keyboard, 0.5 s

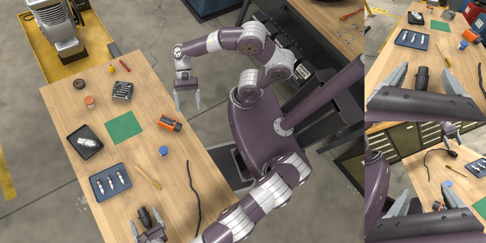R 96 846 446, 15 58 -80, -98 -1 -19, 77. L -65 972 22, -39 57 72, 87 -2 49, 85. Base. Camera 1060, 8 91 41, 100 -9 0

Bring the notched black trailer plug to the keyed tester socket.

R> a1 w2 L> a1 w2 B -2 14 0.2
